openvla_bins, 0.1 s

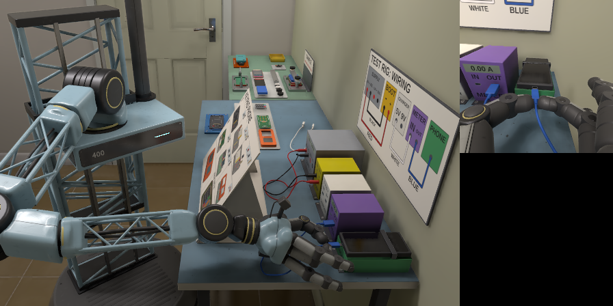R 230 215 907, 97 20 15, 4 49 -87, 5, tips 0 -16 158, 30 94 177, 0 12 161, -30 94 176. Base. Camera 683, 1 -87 -49

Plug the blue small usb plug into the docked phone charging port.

128 128 129 128 128 128 0 128 128 128 128 128 128 128 128 128 128 128 128 128 128 128
